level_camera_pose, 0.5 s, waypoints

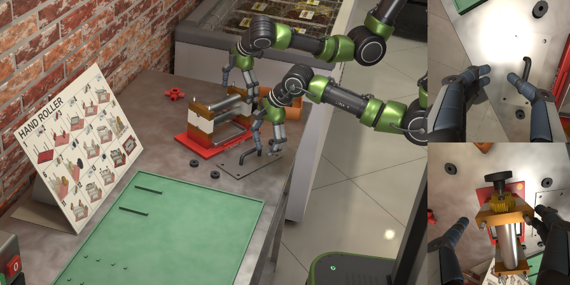R 140 878 1684, -1 100 -1, 65 0 -76, 110, tips 0 -62 145, 12 69 146, -12 62 146. L 219 938 1450, -6 97 -22, -71 11 70, 28, tips 0 23 145, 12 -22 146, -12 -22 146. Base. Camera 1859, 4 54 84, 100 -7 0
R535720671499600499565500424110t500500500i500500500m500500500 L555734612494597478429511570028t500500500i500500500m500500500 B500500500

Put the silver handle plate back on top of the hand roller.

R536711671499600499565500424083t500513500i500482500m500486500 L547734622519595476435531569029i500499500
